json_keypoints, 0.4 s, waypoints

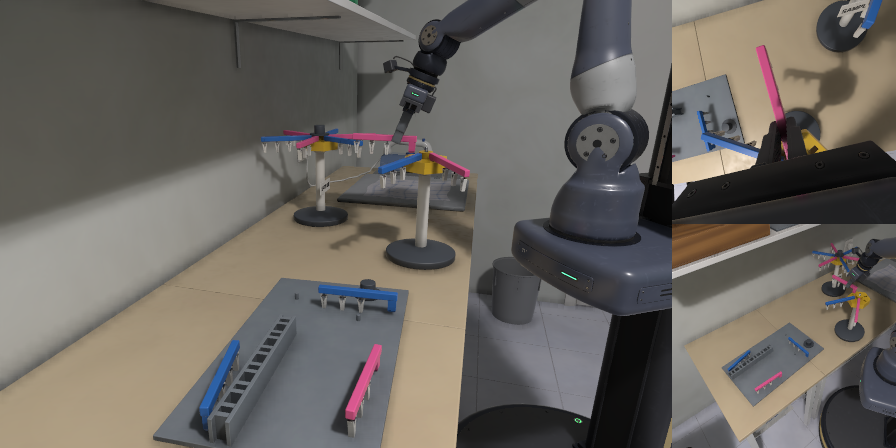R 316 -335 1035, 31 -18 -93, -48 -88 1, 11. Base. Camera 745 665 1178, -26 -91 -31, -96 27 0
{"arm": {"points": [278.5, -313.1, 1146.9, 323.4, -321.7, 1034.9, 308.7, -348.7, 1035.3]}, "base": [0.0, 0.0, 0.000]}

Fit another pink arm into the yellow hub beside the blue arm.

{"arm": {"points": [277.4, -309.6, 1138.9, 320.7, -325.5, 1027.7, 311.1, -343.0, 1028.3]}, "base": [0.1, 0.1, 0.000]}
